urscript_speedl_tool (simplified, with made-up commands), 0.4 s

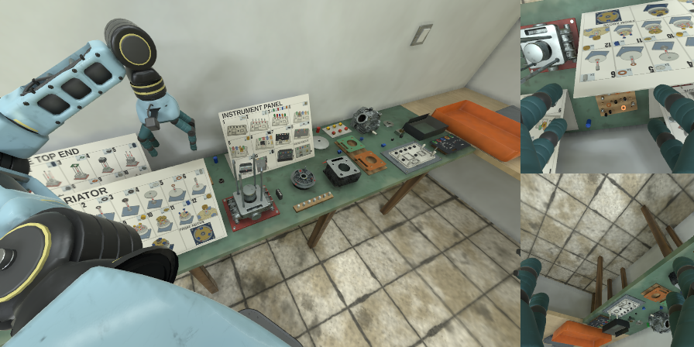R 482 326 58, 17 94 29, -85 0 52, 112, tips 19 -66 131, 19 66 131, -19 66 131, -19 -66 131. L -223 324 385, 0 100 0, -97 0 -24, 80, tips 19 48 131, 19 -47 131, -19 -47 131, -19 48 131. Base. Head 31 49. Camera 1463, 0 75 66, 100 0 0

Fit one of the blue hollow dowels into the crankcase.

right: speedl(in_tool([-0.001, 0.000, 0.000, 0.00, 0.00, 0.00]), a=5)
right: rq_move(0)
right: set_thumb([0.000, 0.000, 0.000])
right: set_index([0.000, 0.000, 0.000])
right: set_middle([0.000, 0.000, 0.000])
right: set_ring([0.000, 0.000, 0.000])
left: speedl(in_tool([-0.001, -0.001, 0.000, 0.00, 0.00, 0.00]), a=5)
left: rq_move(72)
left: set_thumb([0.000, 0.000, 0.000])
left: set_index([0.000, 0.000, 0.000])
left: set_middle([0.000, 0.000, 0.000])
left: set_ring([0.000, 0.000, 0.000])
set_base([-0.004, 0.116, -0.517])
set_head([0.00, 0.00])
